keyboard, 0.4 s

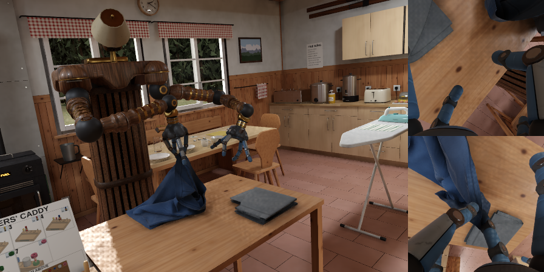R -168 391 1494, 6 100 6, 95 -7 29, 0, tips 0 -7 182, 116 0 177, 0 12 183, -116 0 177. L 101 454 1632, -45 85 -27, -57 -51 -64, 79, tips 0 49 179, 143 0 160, 0 -50 179, -146 0 157. Base. Camera 1481, -2 20 98, 100 10 0

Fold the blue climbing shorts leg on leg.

R> a1 r39 s9 i1 q3 l1 L> a5 r3 s3 i3 q9 j7
